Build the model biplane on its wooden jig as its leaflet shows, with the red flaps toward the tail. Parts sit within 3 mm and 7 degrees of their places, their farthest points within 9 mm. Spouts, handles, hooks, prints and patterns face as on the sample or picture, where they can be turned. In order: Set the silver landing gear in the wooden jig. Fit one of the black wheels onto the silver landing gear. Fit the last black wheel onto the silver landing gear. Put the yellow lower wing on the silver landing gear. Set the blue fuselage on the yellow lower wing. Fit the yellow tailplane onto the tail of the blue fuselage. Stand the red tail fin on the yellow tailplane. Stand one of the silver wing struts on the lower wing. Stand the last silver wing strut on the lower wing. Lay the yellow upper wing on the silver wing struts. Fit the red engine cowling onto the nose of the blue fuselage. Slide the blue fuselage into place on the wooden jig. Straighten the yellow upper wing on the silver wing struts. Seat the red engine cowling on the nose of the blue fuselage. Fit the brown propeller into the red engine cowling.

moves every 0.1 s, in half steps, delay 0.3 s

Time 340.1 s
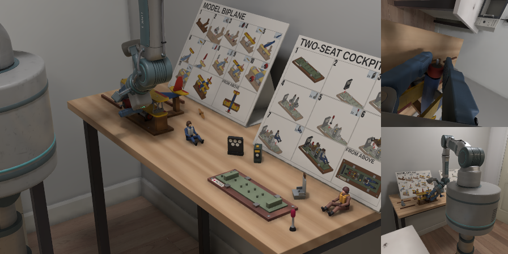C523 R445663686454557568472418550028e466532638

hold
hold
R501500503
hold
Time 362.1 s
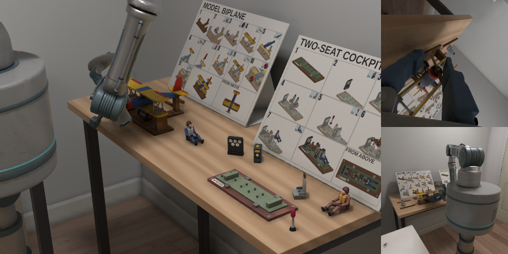C523 R444663682495536593454416530044e474550627

R507490486
R509498482
R510504480
R509506482
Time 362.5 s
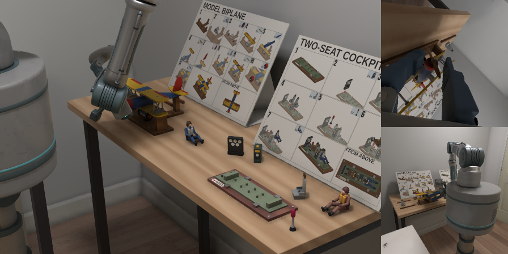C523 R446658681496536593454416530044e473544625

R508508484
R505508487
R504508488
R503510490
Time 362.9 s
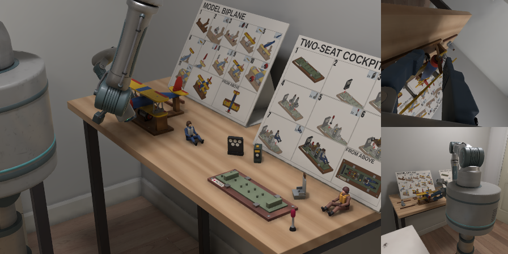C523 R448658677495536593454416530044e474544619

R503512490
R503508495
R501504498
R498502499
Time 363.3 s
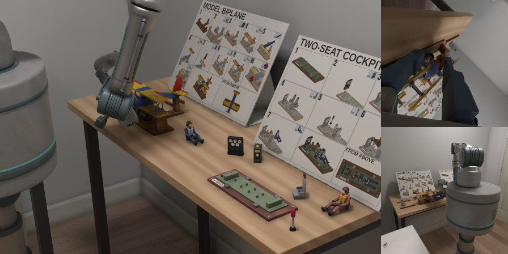C523 R450661674495536593454416530044e475546616

hold
R499500497
hold
R498502499
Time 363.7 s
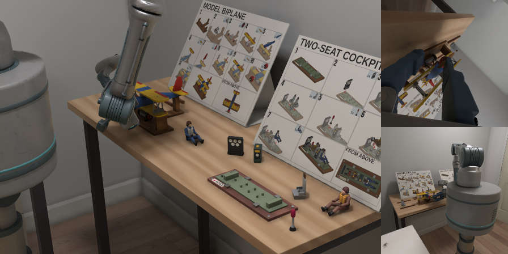C523 R451662674495536593454416530044e476548615

hold
hold
hold
hold
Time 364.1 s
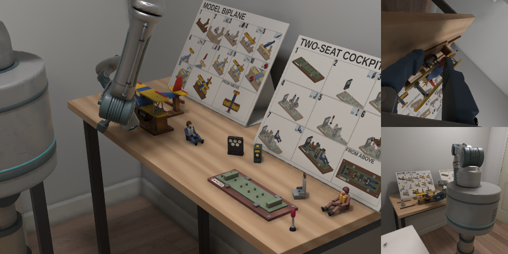C523 R451663673495536593454416530044e476548614

R496494500
R495488502
R495486504
R495490504
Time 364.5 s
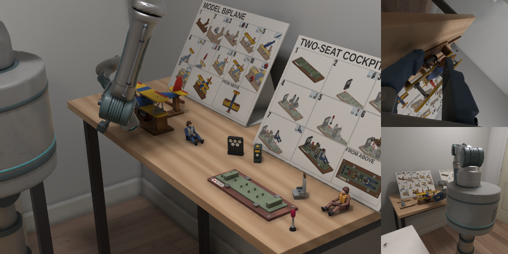C523 R451663673495536593454416530044e476549614

hold
hold
hold
R495496497
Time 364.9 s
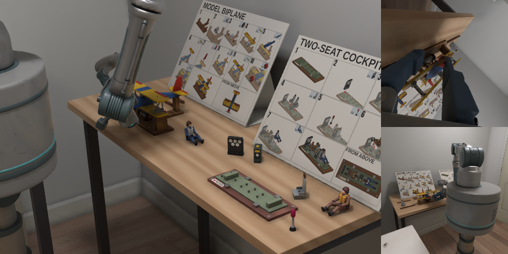C523 R450661674495536593454416530044e475547615

R492494498
R485492494
R476488490500500500540
R476476481500500500540
R478462473500500500540
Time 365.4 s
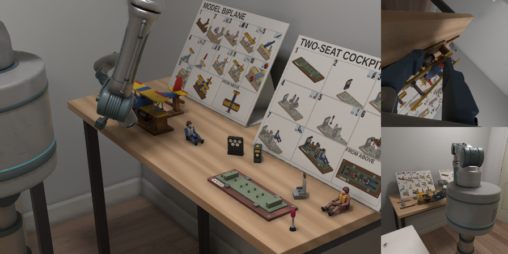C523 R449661674495536593454416530044e475547615

R477452466500500500540
R476446463500500500525
R478452468
R482464477
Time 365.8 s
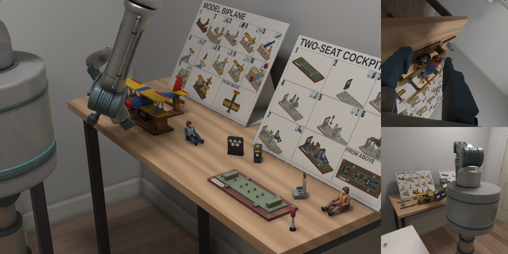C523 R446656670496537593455416531065e475543610

R490480488
hold
hold
hold
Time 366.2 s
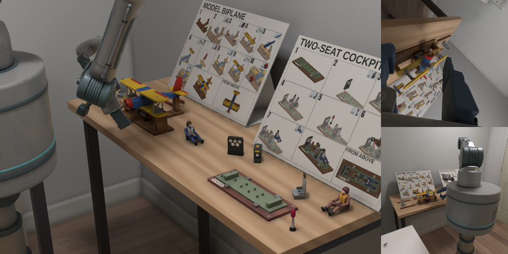C523 R441647663496537593455417531090e472534601

hold
hold
hold
hold
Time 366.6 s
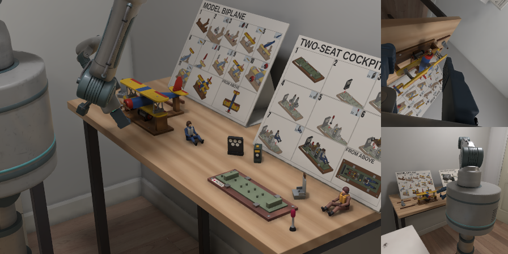C523 R441646663496537593455416531090e472533600

hold
hold
hold
hold
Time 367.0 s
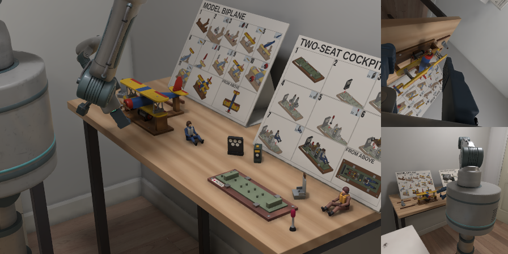C523 R441646663496537593455416531090e472533600

hold
hold
hold
hold
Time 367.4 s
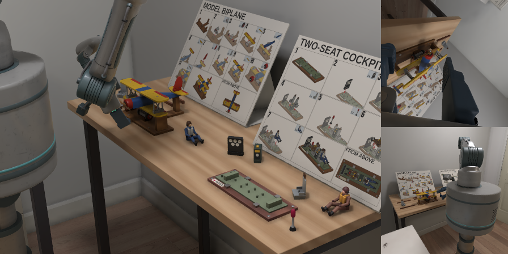C523 R441646663496537593455416531090e472533600

done
